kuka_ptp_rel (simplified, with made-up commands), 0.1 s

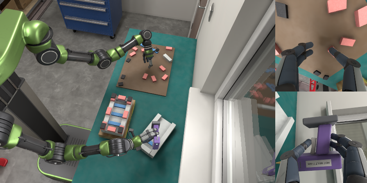R joints -14 16 97 19 -67 -23, 714 34 198, 79 61 0, 0 0 100, 47, tips 0 -34 146, 12 32 147, -12 28 147. L joints 46 44 59 42 -107 89, 559 617 88, 0 -1 -100, 57 -82 1, 42, tips 0 30 146, 12 -29 147, -12 -29 147. Torso joints 577. Base. Camera 709 -402 1302, -12 53 -84, 97 23 1

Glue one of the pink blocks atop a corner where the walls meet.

R: GRIP(31.4)
L: PTP_REL {A1 2.74, A2 -0.12, A3 -0.14, A4 0.27, A5 0.01, A6 -0.08}
L: GRIP(41.9)
